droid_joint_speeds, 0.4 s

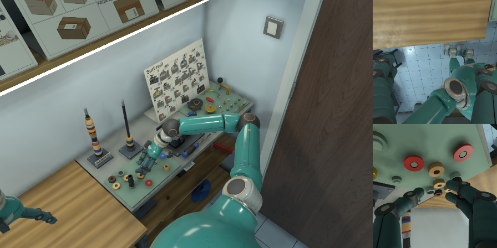R joints 94 79 -61 115 101 -51 -91, 525 -115 64, 21 59 -78, -84 52 17, 36, tips 0 -27 146, 12 26 146, -12 26 147. L joints 54 141 14 97 -32 115 -58, 293 328 396, 0 0 -100, 0 -100 0, 126, tips 0 75 145, 12 -74 147, -12 -74 147. Torso joints 354. Base. Camera -176 228 1058, 55 -46 -70, -64 -77 1

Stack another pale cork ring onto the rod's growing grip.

[-0.01, 0.00, 0.00, 0.07, -0.04, 0.01, 0.04, 0.72, 0.000, 0.000, 0.000, 0.000, 0.000, 0.000, 0.000, 0.000, 0.000, 0.00, 0.00, 0.00, 0.00, 0.00, 0.00, 0.00, 0.00, 0.000, 0.000, 0.000, 0.000, 0.000, 0.000, 0.000, 0.000, 0.000, 0.000, 0.000, 0.000, 0.000]
